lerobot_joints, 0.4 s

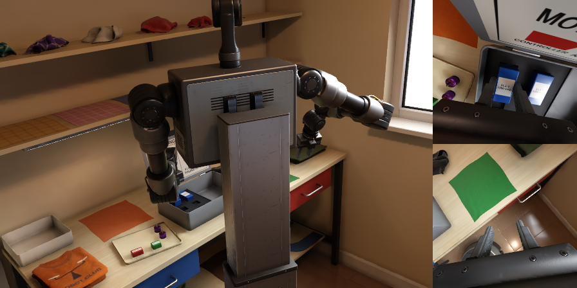R joints 0 63 -11 113 -62 -38 100, 428 -469 984, 43 0 -90, 0 -100 0, 46. L joints 16 -4 -13 79 -5 -96 44, 505 142 862, 0 0 -100, 42 -91 0, 34. Torso joints 938. Base. Camera -1118 421 1746, 89 -27 -36, -32 -95 -7
{"right_j1.pos": -0.3, "right_j2.pos": 62.5, "right_j3.pos": -11.4, "right_j4.pos": 113.5, "right_j5.pos": -62.3, "right_j6.pos": -37.8, "right_j7.pos": 100.4, "right_grip.pos": 42, "left_j1.pos": 16.4, "left_j2.pos": -4.4, "left_j3.pos": -13.4, "left_j4.pos": 78.8, "left_j5.pos": -5.0, "left_j6.pos": -95.9, "left_j7.pos": 43.6, "left_grip.pos": 31, "t1.pos": 937.6, "forward.pos": 0.0, "left.pos": 0.0, "turn_left.pos": 0.0}

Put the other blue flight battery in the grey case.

{"right_j1.pos": -0.4, "right_j2.pos": 62.5, "right_j3.pos": -11.3, "right_j4.pos": 113.5, "right_j5.pos": -62.3, "right_j6.pos": -37.8, "right_j7.pos": 100.4, "right_grip.pos": 42, "left_j1.pos": 16.4, "left_j2.pos": -4.3, "left_j3.pos": -13.6, "left_j4.pos": 77.2, "left_j5.pos": -4.9, "left_j6.pos": -94.2, "left_j7.pos": 43.7, "left_grip.pos": 24, "t1.pos": 937.7, "forward.pos": 0.0, "left.pos": 0.0, "turn_left.pos": 0.0}
